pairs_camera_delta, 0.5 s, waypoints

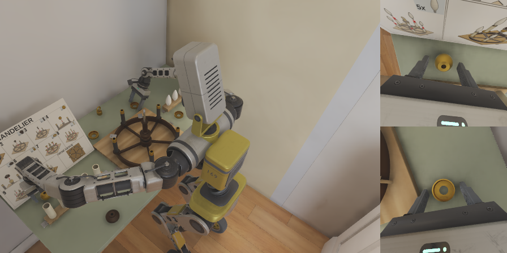R -325 -133 1614, -43 80 41, -67 -59 45, 76. L -627 290 1179, -8 67 74, 67 -51 54, 70. Base. Camera 1147, 8 -67 -74

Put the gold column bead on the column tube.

R: position x=+0 y=+0 z=+0 | L: position x=-1 y=+6 z=+9 rotation rx=+0.1 ry=-0.1 rz=+0.1 | base forward=+0 left=+0 turn_left=+0.0
